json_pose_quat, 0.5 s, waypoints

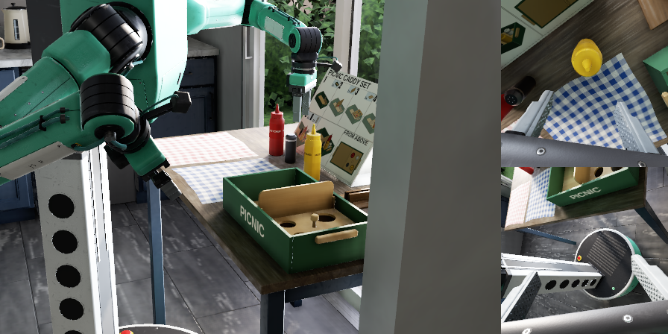R 219 -466 292, 10 74 -66, 62 -57 -55, 110. L 442 295 196, -2 1 -100, -27 -96 0, 74. Base. Camera 477 -1405 630, -10 94 -33, 99 11 1
{"right": {"position": [0.219, -0.466, 0.292], "rotation": [0.372, -0.867, -0.281, -0.176], "gripper": 0.110}, "left": {"position": [0.442, 0.295, 0.196], "rotation": [0.002, -0.991, 0.134, 0.009], "gripper": 0.074}, "base": [0.000, 0.000, 0.000]}

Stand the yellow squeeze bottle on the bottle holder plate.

{"right": {"position": [0.219, -0.466, 0.293]}, "left": {"position": [0.473, 0.289, 0.182], "rotation": [0.000, -0.991, 0.133, 0.008]}}
